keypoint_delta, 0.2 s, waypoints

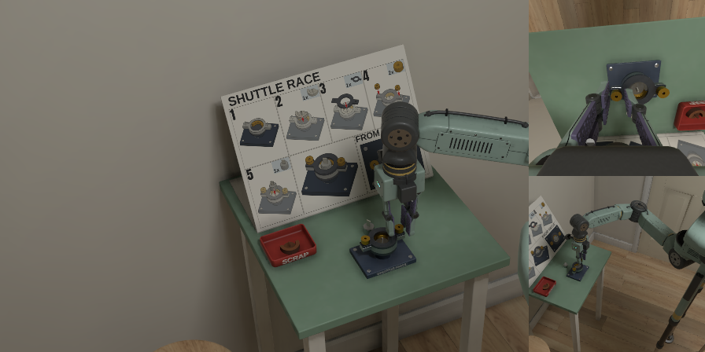R 156 1225 1277, 0 100 0, -96 0 -27, 24. Base. Camera 1304, -6 64 76, 100 9 0

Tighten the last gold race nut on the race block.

R500500500500500500500500500 B499500500
